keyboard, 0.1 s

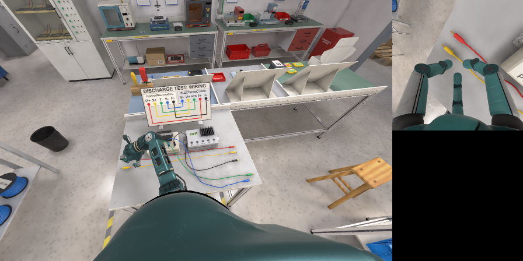R -358 721 337, -41 91 -4, 88 41 24, 25, tips 0 -21 153, 18 11 153, -18 10 153. Base. Camera 791, 0 79 61, 100 0 0

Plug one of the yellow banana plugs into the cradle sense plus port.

> a3 f2 s1 k1 e1 j2
